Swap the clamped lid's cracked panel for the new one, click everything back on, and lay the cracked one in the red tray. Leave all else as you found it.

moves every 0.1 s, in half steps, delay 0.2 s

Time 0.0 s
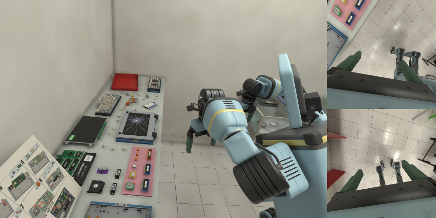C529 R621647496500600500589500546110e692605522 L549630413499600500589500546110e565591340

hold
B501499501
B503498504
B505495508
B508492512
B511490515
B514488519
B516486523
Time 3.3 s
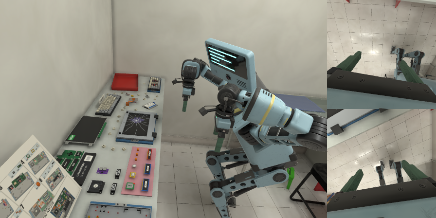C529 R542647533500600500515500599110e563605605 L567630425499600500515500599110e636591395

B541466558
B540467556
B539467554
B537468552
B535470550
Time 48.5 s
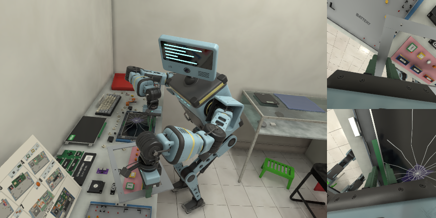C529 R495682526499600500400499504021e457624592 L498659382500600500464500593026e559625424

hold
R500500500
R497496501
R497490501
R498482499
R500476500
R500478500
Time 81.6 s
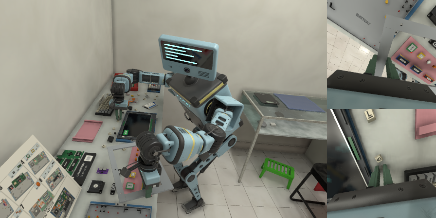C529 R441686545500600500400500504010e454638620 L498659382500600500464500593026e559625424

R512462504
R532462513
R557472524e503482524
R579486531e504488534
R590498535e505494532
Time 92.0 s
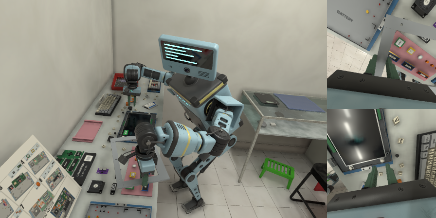C529 R461667564500600500400500509024e458630638 L493660399500600500473500596026e564627421

R510496499500538500500 L477502585503512499500
R510498499500538500500 L477504585501514498500
R509498500500538500500 L476504587500514500500
R509498500500536500500 L476502587502512501500
R512498499500536500500 L475502584502512501500e470496513
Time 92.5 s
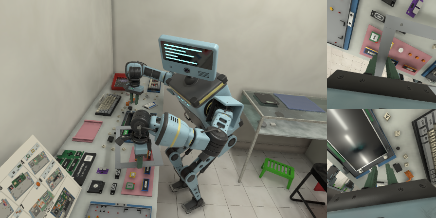C529 R464665563500600500409500542024e459627638 L487661423500600499485501599026e560628423

R513500498501538498500 L475504584502514501500e466494516
R512500499501538498500 L476504587502516501500e465496518
R512500499500538500500 L477504585502516501500
R513500500500536500500 L480506584500512500500
R514500499500536500500e502490501 L482508584501508498500
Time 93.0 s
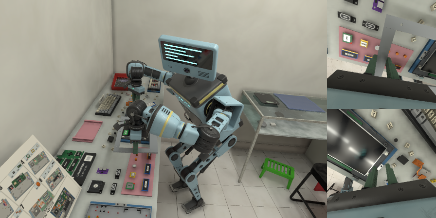C529 R467664563500600500427500568024e458626637 L481662444499600500496500600026e553627426

R514502499500538500500e503486499 L486512581
R514502499500538500500 L489514580502502501500
R514500499500538500500 L493516580
R514500499500538500500 L494516579e469502524
R514502499500538500500 L495518577e467496528
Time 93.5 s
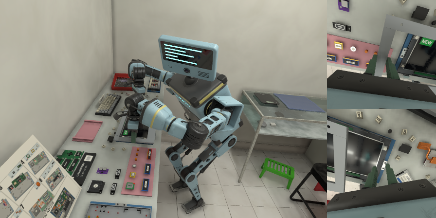C529 R471665563500600500458500591024e459624637 L476665468499600500503500600026e542629434

R514500499500536500500 L495520577
R513500500500536500500 L495524568
R513500500500534500500 L497530555
R510502499500528500500 L498534533
R508500498500520500500 L500532513
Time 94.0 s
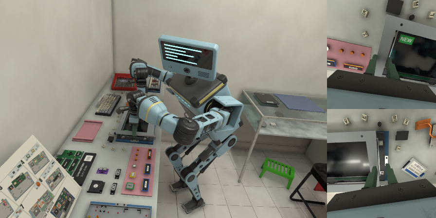C529 R475665563500600500492500600024e459622636 L475671488499600500503500600026e533630441

R505500498500510500500 L501518503
hold
L500500500
hold
hold
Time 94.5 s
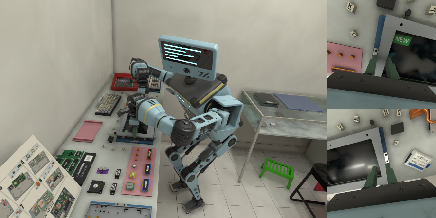C529 R476665562500600500504500600024e459622635 L475676491499600500503500600026e533633441

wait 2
R500522500500500500476 L500504500
R500544500 L500510500
R499554502 L500514500
R500552500 L500510500
R500540500 L500510500
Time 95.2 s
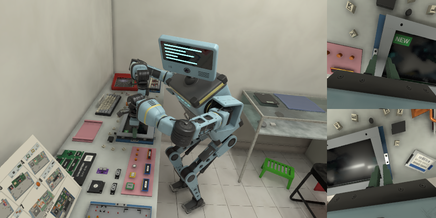C529 R476671562500600500504500600000e458626636 L475678491499600500503500600026e533634441

R500526500 L500510500
R500518500 L500510500
R500516500 L500508500
R500510500 L500506500
hold
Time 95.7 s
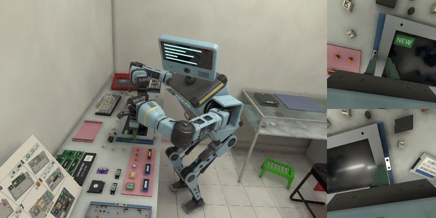C529 R476679562500600500504500600000e458629636 L475680491499600500503500600026e533635441

hold
R500518500e500498504 L500518500
R500528500e499508502 L500528500
R499528502e499510502 L500528500
Re499512497
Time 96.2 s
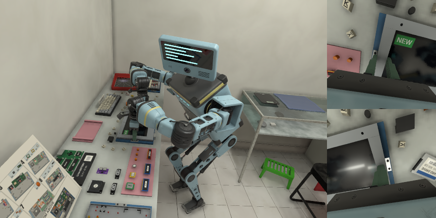C529 R476680562499600499504501600000e458629636 L475680491499600500503500600026e533635441

hold
hold
R499504502 L500512500
R499484502 L500500500
R500480500 L500496500
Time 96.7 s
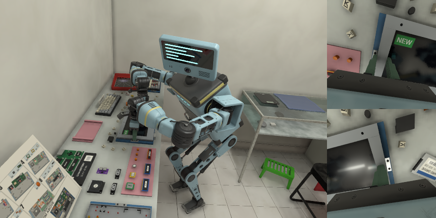C529 R476680562499600500504501600000e458629636 L475680491498600500503500600026e533635441

hold
R500498500
hold
R500500500500500500526 L500496500499500497512
hold
hold
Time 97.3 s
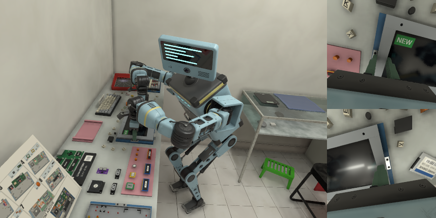C529 R476678562500600500504500600000e458628636 L475680491499600500503500600026e533635441

hold
R500498500 L500500500500500500500
R500490500 L500492500
R495484502 L497482501
R470484500 L476474507
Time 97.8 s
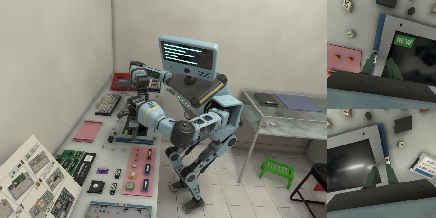C529 R476677562500600500504500600026e458627636 L475680491500600500503500600038e533635441

R441490500 L450472516
R418498501 L428482525e453482559
R409500501 L414496529e448486572
R407500500 L409502530
R411502500e499500497 L411504530
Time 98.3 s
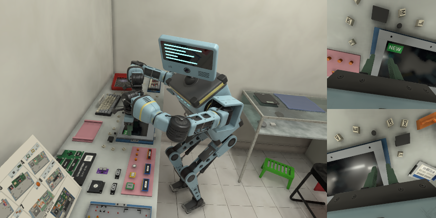C529 R465674562500600500504500600026e459628638 L465674494500600500503500600038e526631449

R434516501 L430512524
R459526501 L455520517
R482524499 L478520507
R496512500 L493512501
L498506499
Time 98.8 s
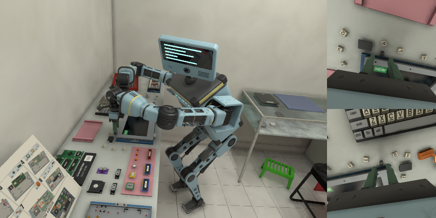C529 R446677563500600500504500600026e458630638 L446676501501600500503500600038e515631469

R501502498
hold
R500500500
hold
hold
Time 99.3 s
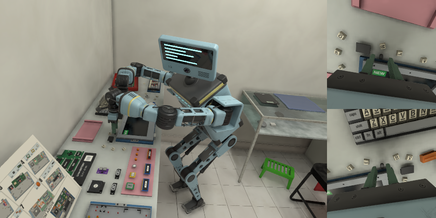C529 R445679563500600500504500600026e458631638 L445678501500600500503500600038e515632470

hold
R502520501 L501520498500500500488
R503536504 L501536498
R501528503 L501528498
hold
hold
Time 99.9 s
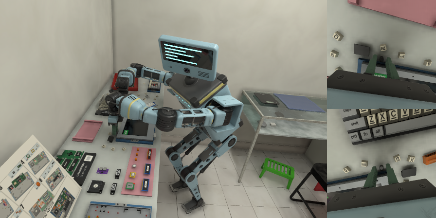C529 R445684563500600500504500600026e458632638 L445683501500600500503500600026e515634469

hold
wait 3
R500500500500500500474 L500500500500500500474
hold
hold
hold
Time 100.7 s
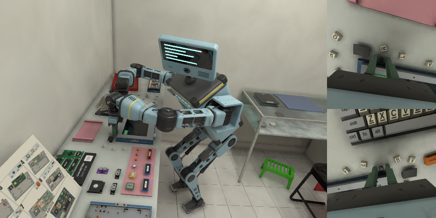C529 R445684563500600500504500600016e458633638 L445683501500600500503500600019e515635469

R500490500 L500490500
R500472500 L500472500
R510460494 L509460496
R528458481 L525458488
R537472474e495482479 L535472482
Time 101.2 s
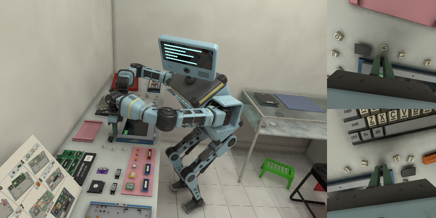C529 R445681563500600500504500600010e458632638 L445680501500600500503500600010e515634469

R536498476e495490479 L533498481e524494456
R523516483 L523516487
R511522492 L510522494
R503518499 L503520499
R500510500
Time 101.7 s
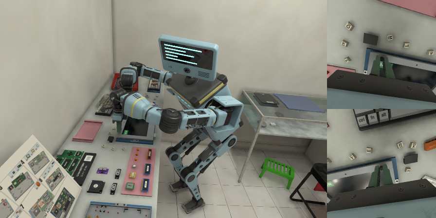C529 R453677558500600500504500600010e457629634 L452676497499600500503500600010e519631460

hold
hold
R500518500 L500518500
R499526502 L500526500
R499532502 L500532500
R498538499 L500534500
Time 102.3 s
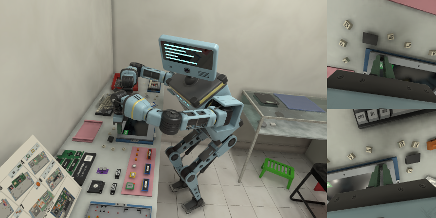C529 R453679558499600500504500600010e457630634 L452678497499600500503500600010e519632460

R498536499 L500532500
hold
hold
R498514499 L499514502
R498500499 L499500502
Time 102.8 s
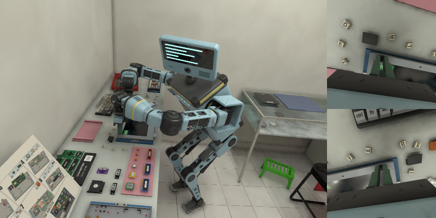C529 R453680558499600500504500600010e457631634 L452679497498600500503500600010e519633459

R498496499 L499496502
hold
hold
R498496499498500499540 L499496502500500500540
R498496499498500499540 L499496502500500500540
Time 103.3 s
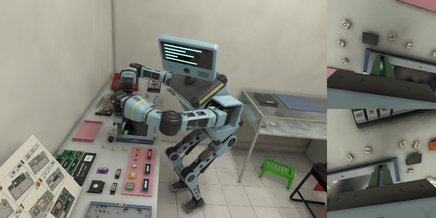C529 R453680558500600501504499600011e457631634 L452679497500600500503500600010e519633460

R500500500500500500535 L500498500500500500537
hold
hold
hold
R499500502
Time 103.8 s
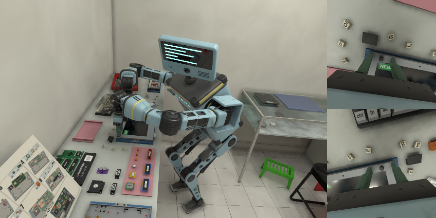C529 R453680558500600500504500600054e457631634 L452678497500600500503500600054e519633460

hold
R500494500 L498496499
R500486500 L498486499
R502482517 L493480492
R507484551e516488550 L480484478
R511490581 L467496464
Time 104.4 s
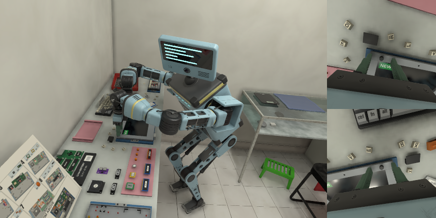C529 R453678558500600500504500600054e457630634 L452676497500600500503500600054e519632460

R515498599 L459510458
R513516589 L465526463
R509536559 L480534478
R505544528 L493536492
R501538510 L497532496
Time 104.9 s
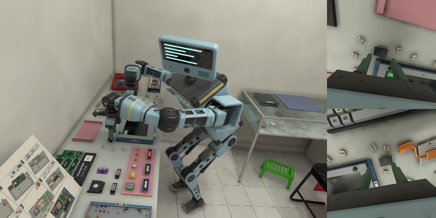C529 R456678579500600500504500600054e465631653 L444678488500600500503500600054e517632465

R499524502 L501524498
hold
hold
hold
hold
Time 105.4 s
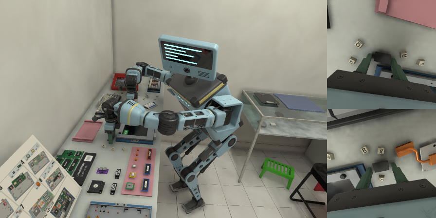C529 R457685581500600500504500600054e467634657 L443684487500600500503500600054e517636465

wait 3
R500500500500500500460 L500500500500500500460
R500500500500500500460 L500500500500500500460
R500500500500500500460 L500500500500500500460
R500500500500500500490 L500500500500500500490
R500492500500500500490 L500492500500500500490
R500476500500500500490 L498478499500500500490
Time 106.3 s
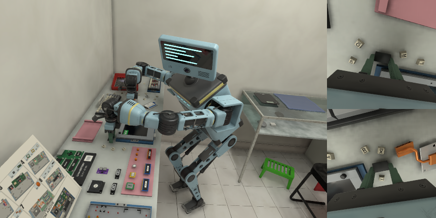C529 R457685581500600500504500600039e467634657 L443684487500600500503500600039e517636465

R507460495 L508462502e506474492
R520450488 L524450506
R537456477e489472478 L549456510
R558476463 L576476516
R574494456 L593494516
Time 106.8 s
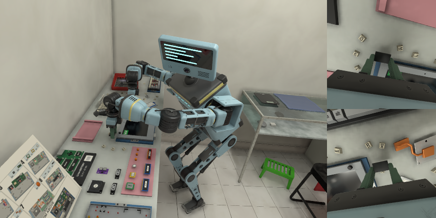C529 R460676580500600500504500600039e466632656 L447675488499600500503500600039e518632463

R580500452 L600500517e548502433
R580500452 L601500520e545500442
R580500452 L600500522e543502450
R580500452 L601500520e543502455
R578500451 L601498520
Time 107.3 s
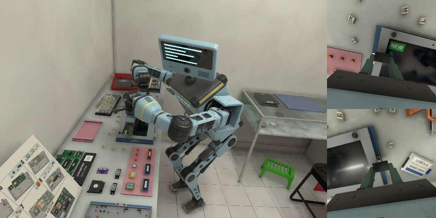C529 R480674567500600500504500600039e460627643 L472674493499600499503501600039e529631445

R578500451 L601500520
R577500453 L598502521
R564508462e499480418 L584508518
R540520476e498498449 L557520512
R520526488e496512473 L530528507
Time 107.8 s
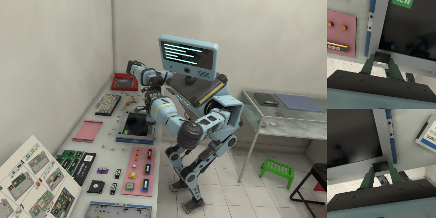C529 R500674554500600500504500600039e456622618 L498674498499600499503501600039e540631435

R506526497e498514487 L510526503
R500520500 L502522501
R500518500 L500520500
R500518500 L500516500
R498510499
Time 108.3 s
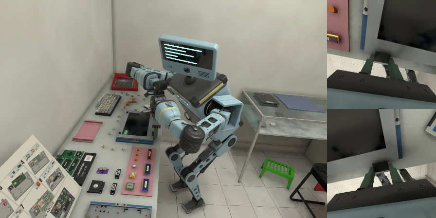C529 R504680552500600500504500600039e455623610 L504680499500600499503501600039e542635433

R498506499
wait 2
R498518499 L500518500
R498530499 L500530500
R498530499 L500532500501502498500
R499530497
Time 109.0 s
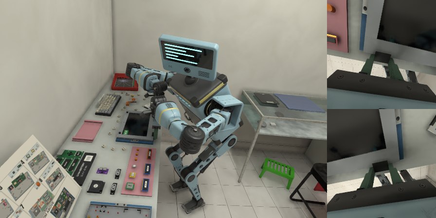C529 R504682552499600500504500600039e455624610 L504681499499600499503501600039e542636433

hold
hold
R499514497 L500514500e502498496
R499500497 L500500500
R499496497 L500498500
hold
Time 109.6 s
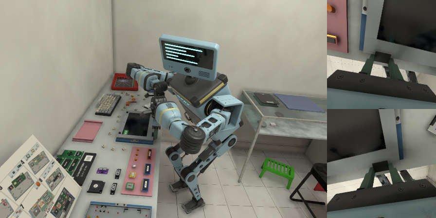C529 R504682552499600500504500600039e455624610 L504681499499600499503501600039e542635433

L500496500
hold
R499496497500500500515 L500496500502500501515
hold
hold
hold
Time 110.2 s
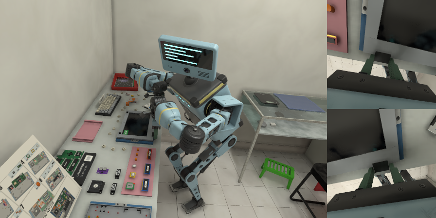C529 R504681552500600500504500600051e455624610 L504681499499600500503500600046e542635433

R499498502 L500500500
R499488502 L500488500
R497472501 L499472497
R490452506 L490452493
R480440516 L479440484
R461448534 L457448470
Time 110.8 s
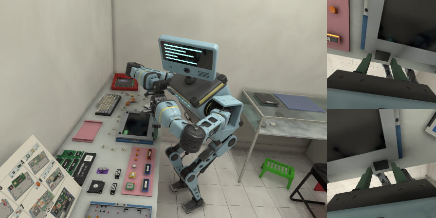C529 R504677552500600500504500600054e456621612 L504677498499600500503500600054e543632433

R442464548 L435464456
R431476556e514506601 L427476450
R432482554 L430480449498500499500
R449488545 L443486458
R464492533 L459492471e494492506
